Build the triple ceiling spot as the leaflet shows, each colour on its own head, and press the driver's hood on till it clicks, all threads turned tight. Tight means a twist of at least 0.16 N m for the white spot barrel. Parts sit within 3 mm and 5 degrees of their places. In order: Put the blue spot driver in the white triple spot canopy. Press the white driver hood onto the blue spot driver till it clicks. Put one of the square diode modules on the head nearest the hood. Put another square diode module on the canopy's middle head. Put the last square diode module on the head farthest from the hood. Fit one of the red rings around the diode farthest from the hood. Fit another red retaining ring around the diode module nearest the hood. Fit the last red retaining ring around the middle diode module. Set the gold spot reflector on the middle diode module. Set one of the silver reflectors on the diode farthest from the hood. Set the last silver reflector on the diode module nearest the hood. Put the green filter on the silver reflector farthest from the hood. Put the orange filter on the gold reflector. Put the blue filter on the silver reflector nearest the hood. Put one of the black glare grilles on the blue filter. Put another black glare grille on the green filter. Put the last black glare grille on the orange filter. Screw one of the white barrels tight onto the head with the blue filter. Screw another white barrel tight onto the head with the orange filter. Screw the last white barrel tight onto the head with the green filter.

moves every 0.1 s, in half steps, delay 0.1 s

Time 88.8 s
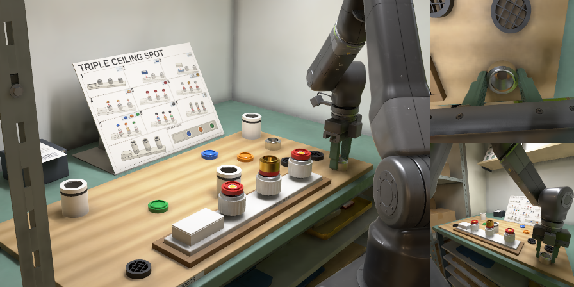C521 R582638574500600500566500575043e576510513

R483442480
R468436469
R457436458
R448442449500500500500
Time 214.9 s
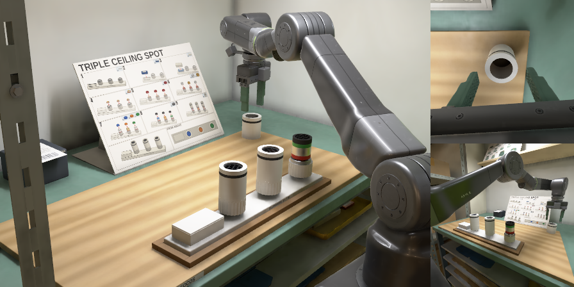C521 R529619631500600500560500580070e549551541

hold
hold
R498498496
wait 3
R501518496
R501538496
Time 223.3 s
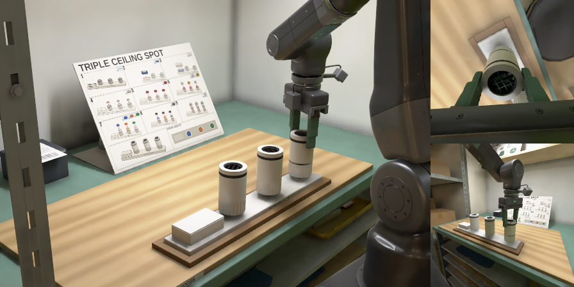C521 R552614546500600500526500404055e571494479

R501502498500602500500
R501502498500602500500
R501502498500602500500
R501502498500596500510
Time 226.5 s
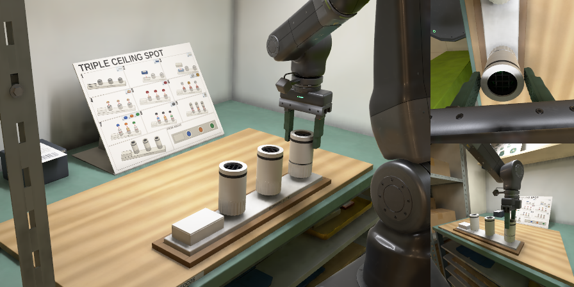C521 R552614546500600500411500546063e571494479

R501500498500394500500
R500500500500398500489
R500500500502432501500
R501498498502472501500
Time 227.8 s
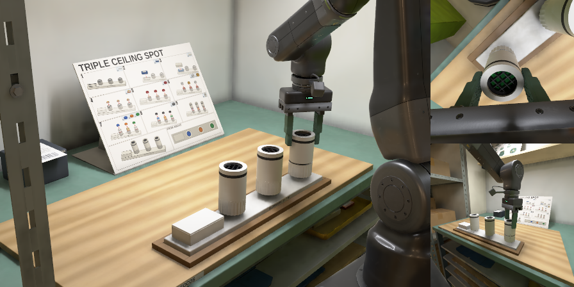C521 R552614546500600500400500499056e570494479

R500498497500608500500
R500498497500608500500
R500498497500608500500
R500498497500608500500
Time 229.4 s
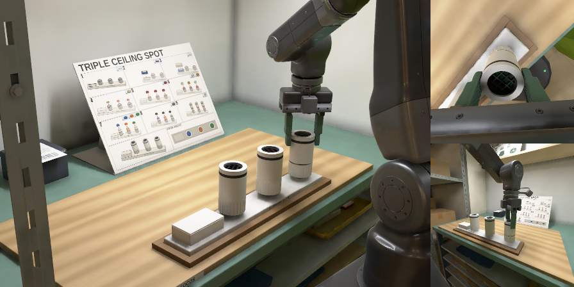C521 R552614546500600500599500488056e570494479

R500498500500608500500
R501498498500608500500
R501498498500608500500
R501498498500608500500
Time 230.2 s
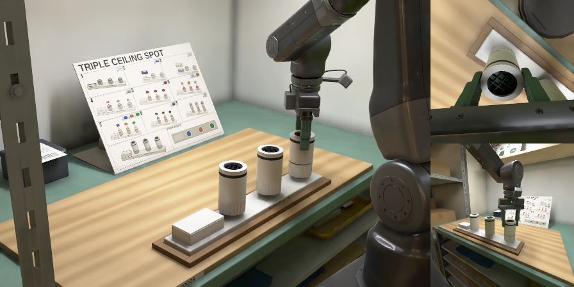C521 R552614546500600500491500400056e570494479

R501498498500600500510
R501498498500566500507
R501498498500522500500
R501498498500462500500
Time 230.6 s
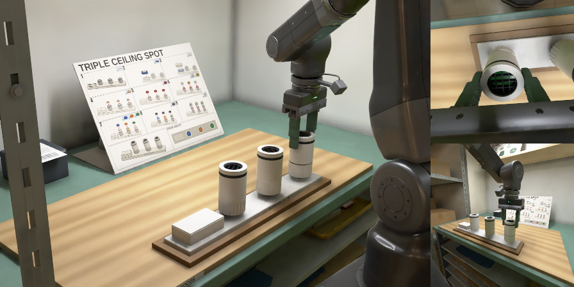C521 R552614546500600500430500428056e570494479

R501500498500414500500
R500500497500396500500
R500500497500392500500
R501498498500392500500
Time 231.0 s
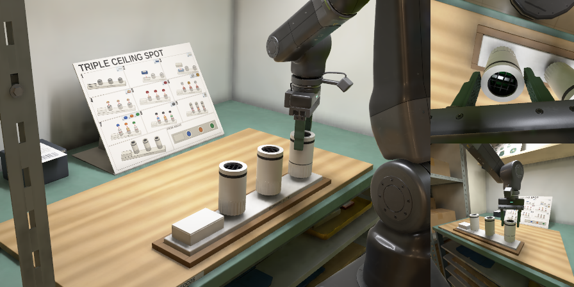C521 R552614546500600500483500401063e570494479

R501498498500392500500
R500498500500392500500
R500500500500392500500
R501500498500392500500
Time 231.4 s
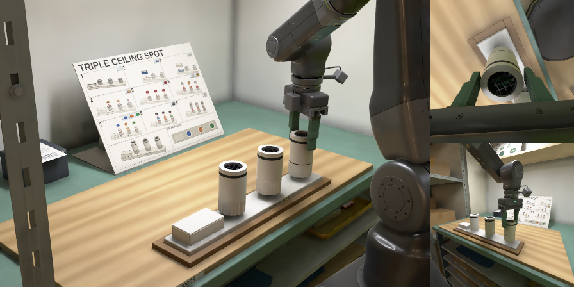C521 R552614546500600500552500415063e570494479

R500500497500392500500
R500498497500392500500
R501498498500394500500
R501498498500394500500
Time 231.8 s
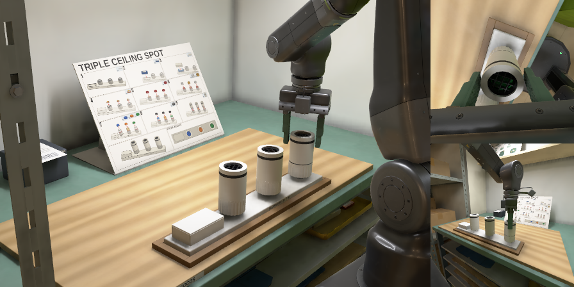C521 R552614546500600500600500490063e570494479

R501500498500392500500
R498500499500392500500
R500500500500392500500
R501498498500392500500
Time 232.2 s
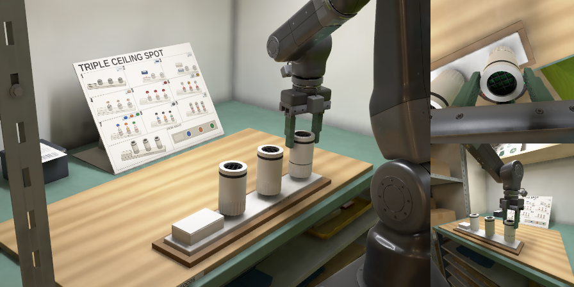C521 R552614546500600500582500557063e570494479

R501498498500392500500
R500498497501392498500
R500500497501392498500
R501500498500392500500
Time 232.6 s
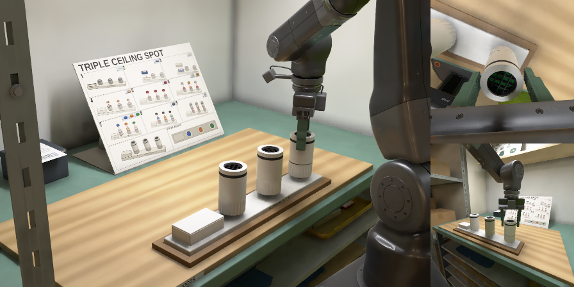C521 R552614546500600500514500599063e570494479

R500500500500392500500
R500498500500392500500
R501498498500392500500
R501500498500394500500
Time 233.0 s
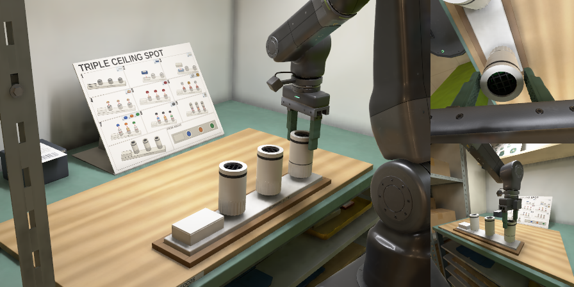C521 R552614546500600500429500571063e570494479

R500500497500394500500
R500498497500392500500
R501498498500398500489
R501500498500434500500
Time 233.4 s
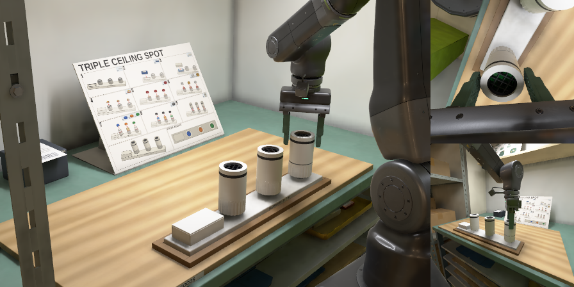C521 R552614546500600500400500508063e570494479

R500500500500472500500
R500498500500492500500
hold
hold
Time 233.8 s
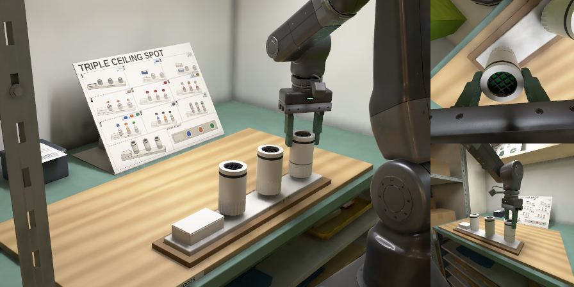C521 R552614546500600500403500476055e570494479

R501498498500500500495
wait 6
R501498498500546500500
R501498498500590500500
R501498498502606501500
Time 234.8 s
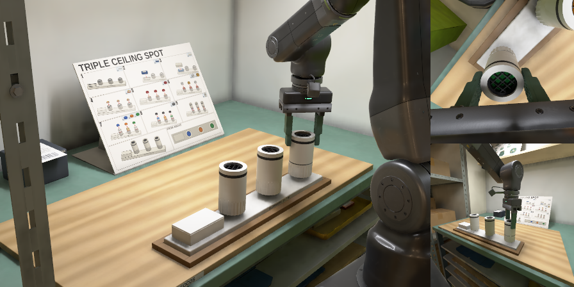C521 R552614546500600500400500500055e570494479

R501498498502608501500
R501498498500608500500
R501498498500608500500
R501498498500608500500
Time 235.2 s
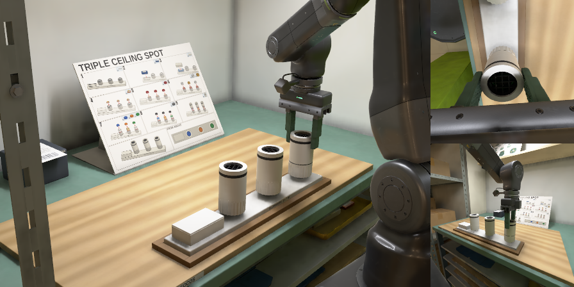C521 R552615546500600500439500579055e570494479

R501498498500608500500
R501498498500608500500
R501498498500608500500
R501498498500608500500
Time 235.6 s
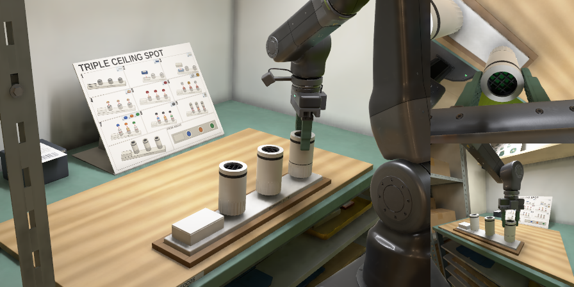C521 R552615546500600500516500599055e570494479

R501498498500608500500
R501498498500608500500
R501498498500608500500
R501498498500608500500
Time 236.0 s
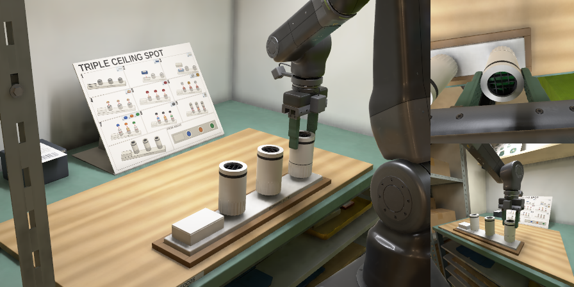C521 R552615546500600500583500556055e570494479

R501498498500608500500
R501498498500606500500
R501498498500606500500
R501498498500608500500
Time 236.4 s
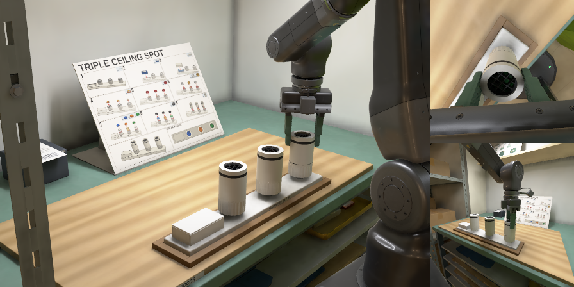C521 R552615546500600500598500478055e570494479

R501498498500608500500
R501498498500608500500
R501498498500608500500
R501498498500608500500
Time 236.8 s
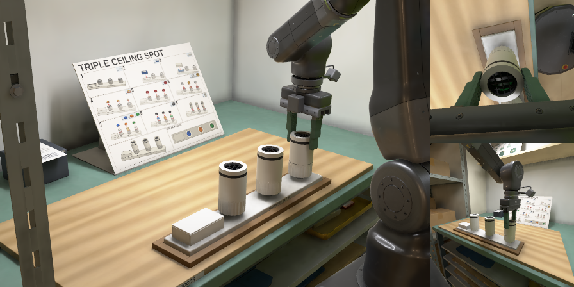C521 R552615546500600500559500419055e570494479

R501498498500608500500
R501498498500608500500
R501498498500608500500
R501498498500608500500
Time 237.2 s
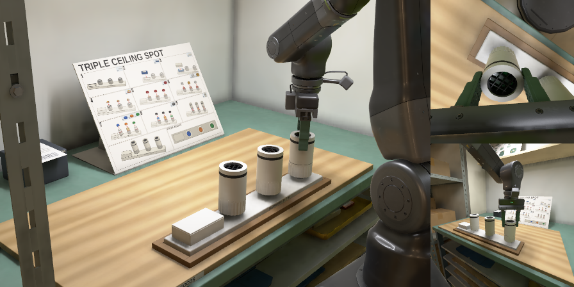C521 R552615546500600500472500404055e570494479

R501498498500602500510
R501498498500566500508
R501498498500520500500
R501498498500464500500
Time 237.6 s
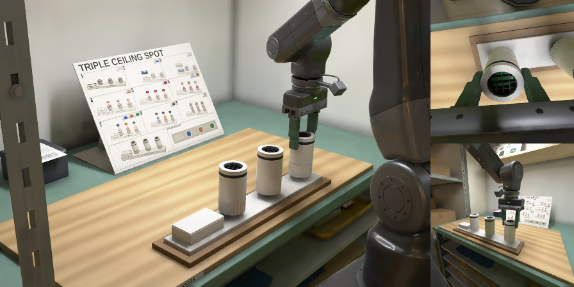C521 R553615546500600500430500429063e570494479

R501498498500420500500
R500498497500400500500
R500500497500396500500
R501500498500394500500
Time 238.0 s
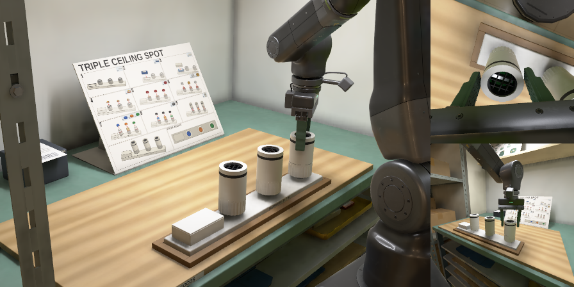C521 R553615546500600500481500402063e570494479

R501500498500394500500
R501498498500396500500
R498498499500396500500
R498498499500396500500
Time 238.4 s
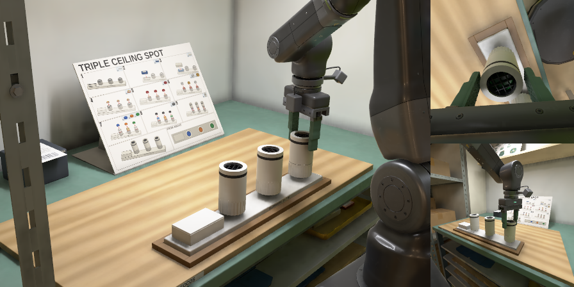C521 R553615546500600500565500424063e570494479

R501500498500396500500
R501500498500396500500
R501500498500396500500
R500498497501396498500
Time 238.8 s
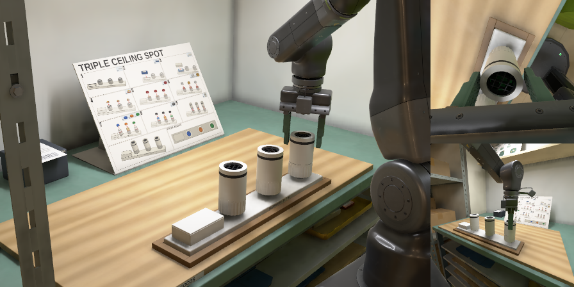C521 R553615546500600500598500483063e570494479

R501498498501396498500
R500498500500396500500
R500500500500396500500
R500500497500396500500
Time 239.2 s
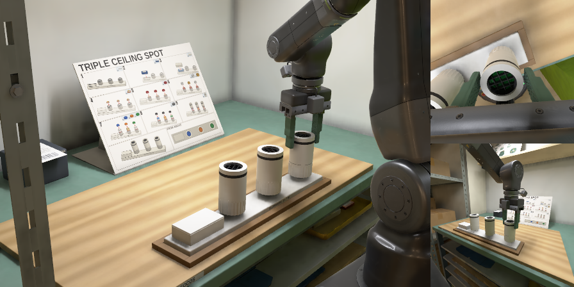C521 R553615546500600500582500558063e570494479

R500500497500396500500
R501498498500396500500
R501498498500396500500
R501498498501396498500
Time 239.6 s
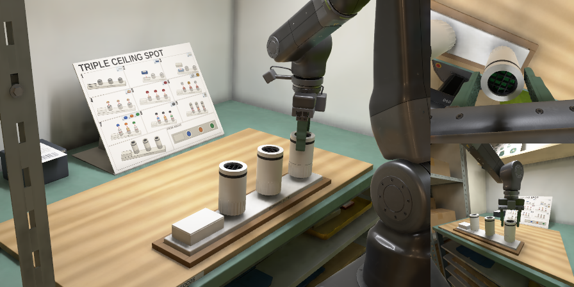C521 R553615546500600500507500600063e570494479

R500500500501402498488
R498500499500434500500
R501500498500472500500
R501498498500492500500
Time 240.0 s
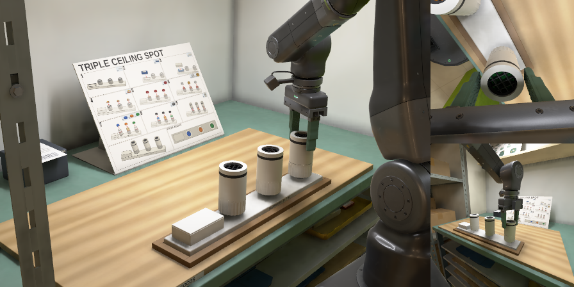C521 R552615546500600500458500591055e570494479

hold
hold
R501498498500500500494
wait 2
R501498498500544500500
R501498498500588500500
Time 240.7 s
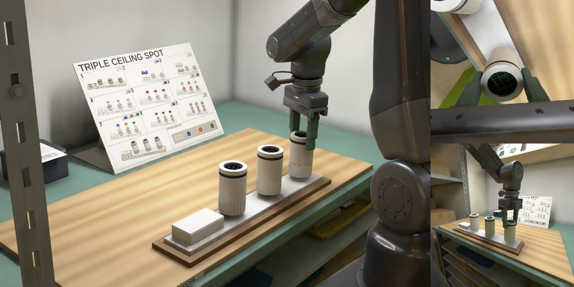C521 R552615546500600500457500590055e570494479

R501498498500604500500
R501498498500604500500
R501498498500602500500
R501498498500602500500
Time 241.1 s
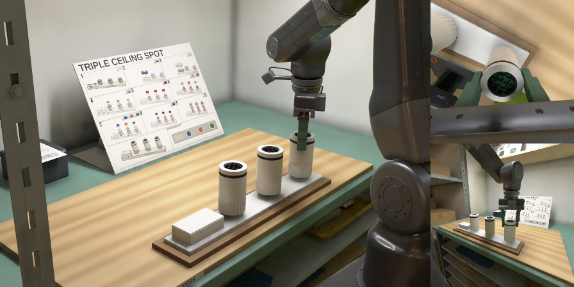C521 R552615546500600500527500596055e570494479

R501498498500604500500
R501498498500604500500
R501498498500604500500
R501498498500604500500
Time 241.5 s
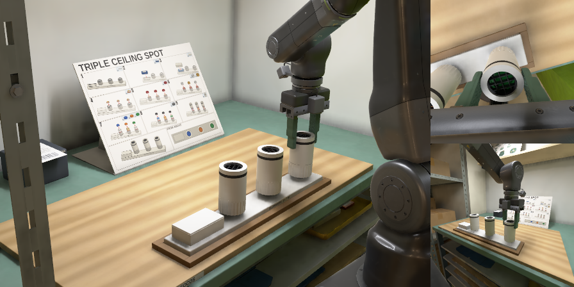C521 R552615546500600500587500549055e570494479

R501498498500604500500
R501498498500604500500
R501498498500604500500
R501498498500600500500
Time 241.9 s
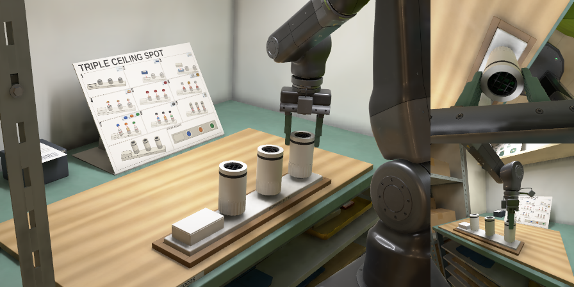C521 R552615546500600500593500464055e570494479

R501498498500582500500
R501498498500564500500
R501498498500556500500
R501498498500554500500
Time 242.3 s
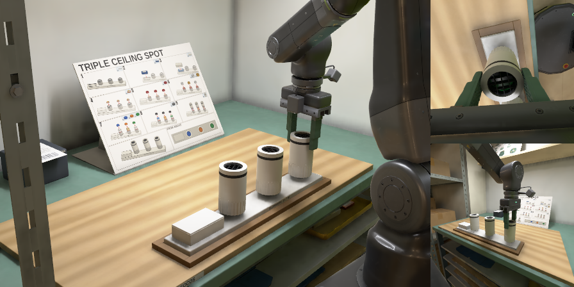C521 R552615546500600500558500418055e570494479

R501498498500554500500
R501498498500556500500
R501498498500556500500
R501498498500554500506
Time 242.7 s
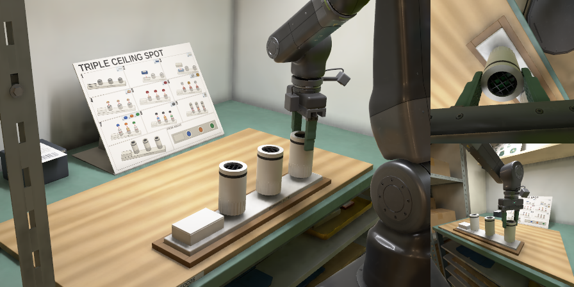C521 R553615546500600500521500402055e570494479

R501498498500490500504
R501500498
hold
hold
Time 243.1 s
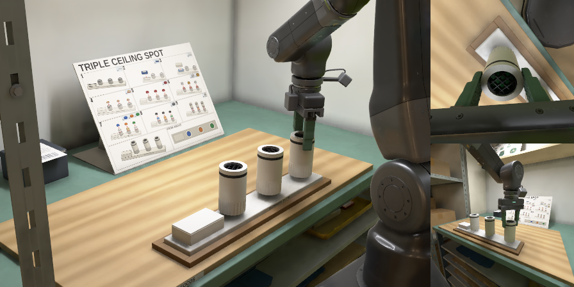C521 R552615546500600500520500402056e570494479

hold
R501500498500514500500
R501500498500532500500
R501500498500542500500
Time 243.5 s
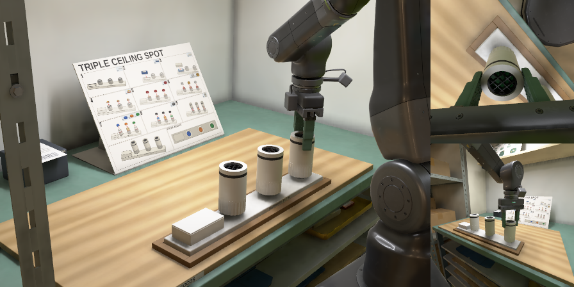C521 R552615546500600500513500401056e570494479

R501500498500540500514
R501500498500528500500
hold
hold
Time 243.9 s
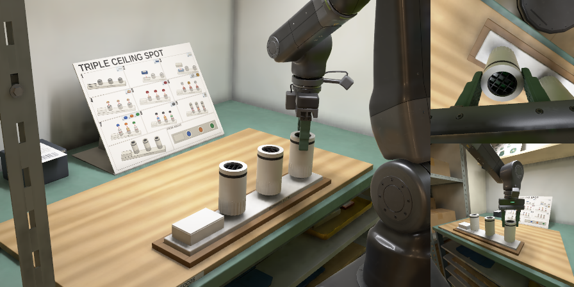C521 R553615546500600500491500400057e570494479

hold
hold
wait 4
R498500499
hold
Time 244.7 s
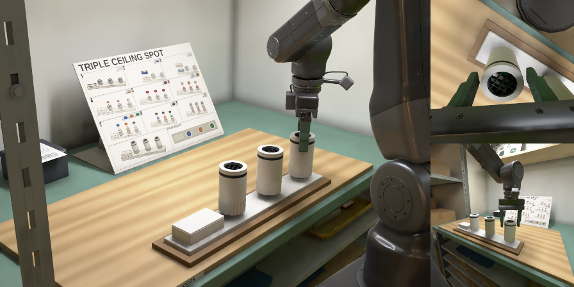C521 R552615546500600500490500400070e570494479

hold
hold
R501478498500500500520
R502454497500498500500
R505432494500484500500
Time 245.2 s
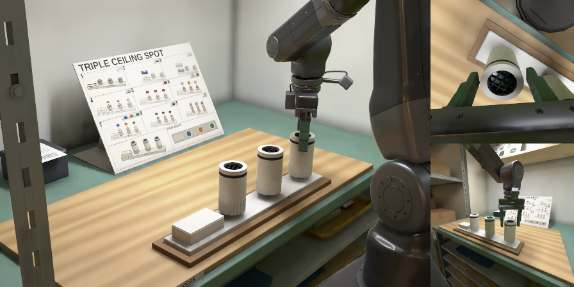C521 R552612546500600500490500400070e572493476

R510422490500470500500
R518424483500462500500
R523434480500462500500
R520450483500462500500
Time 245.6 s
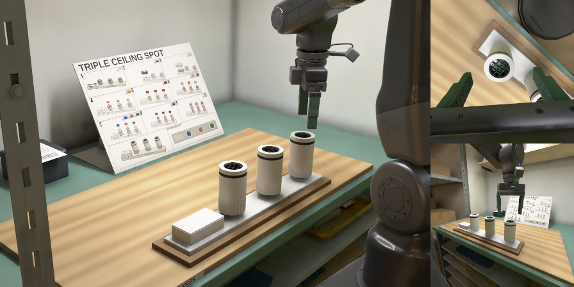C521 R555596543500600500513500401090e578491465

R515466486498464499500
R509484492498478499500
hold
hold
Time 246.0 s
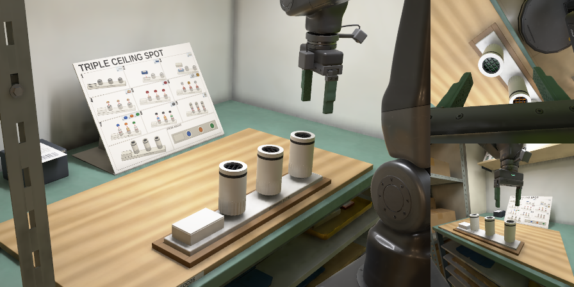C521 R558590541500600500533500406090e580490461

hold
hold
hold
hold
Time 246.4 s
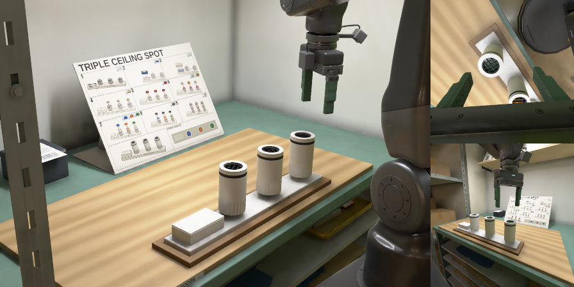C521 R558590541500600499533500406090e580490461

hold
hold
hold
hold
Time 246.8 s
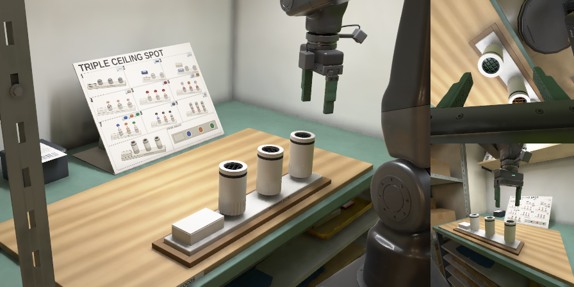C521 R558590541500600499533500406090e580490461

done
